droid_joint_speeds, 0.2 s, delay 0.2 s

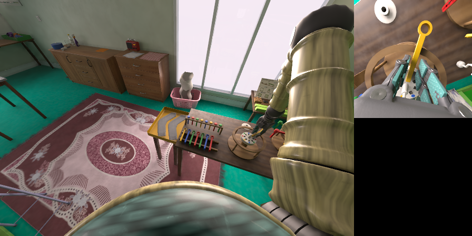R joints 123 25 -33 98 36 -26 2, 582 -681 149, 1 0 -100, -96 -29 -1, 24. Torso joints 776. Base. Head -8 46. Camera 131 -13 871, 69 -9 -72, -14 -99 0

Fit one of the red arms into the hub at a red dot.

[0.18, -0.25, 0.11, 0.37, 0.01, 0.19, -0.31, 0.75, -0.004, 0.000, 0.000, 0.00, 0.00, 0.00]
